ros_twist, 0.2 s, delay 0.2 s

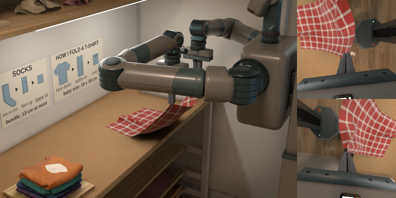R 421 -209 219, 0 0 -100, 100 -1 0, 3. L 423 46 222, 0 0 -100, -100 0 0, 1. Base. Camera -311 1519 892, 46 -80 -37, -87 -50 -1

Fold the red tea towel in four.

right_twist: {linear: {x: -0.001, y: -0.002, z: 0.081}, angular: {x: 0.00, y: 0.00, z: 0.00}}
right_gripper: {position: 0.000}
left_twist: {linear: {x: 0.002, y: 0.004, z: 0.082}, angular: {x: 0.00, y: 0.00, z: 0.00}}
left_gripper: {position: 0.001}
cmd_vel: {linear: {x: 0.000, y: 0.000}, angular: {z: 0.00}}
